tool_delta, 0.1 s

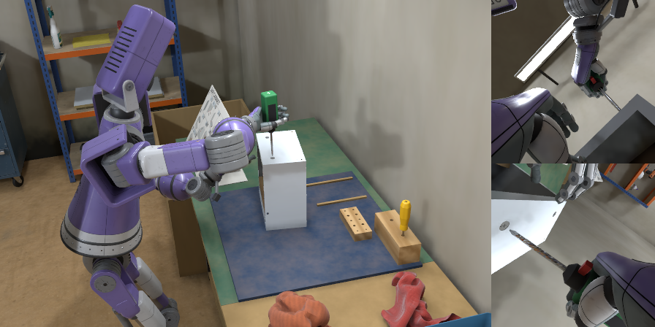R 79 752 1610, 98 4 21, -21 7 97, 0, tips 16 46 119, 21 59 121, 5 48 123, -13 61 122. L -37 890 1669, 93 0 38, 0 100 0, 36, tips 15 -21 124, 21 -73 126, 4 -72 125, -13 -72 122. Base. Camera 1999, -3 49 87, 100 6 0

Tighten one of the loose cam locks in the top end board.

R502500499500500500500t503535477i500495499m500488494r501492497 L500500499500500500499t500500500i500499500m500500500r500500500 B500500500
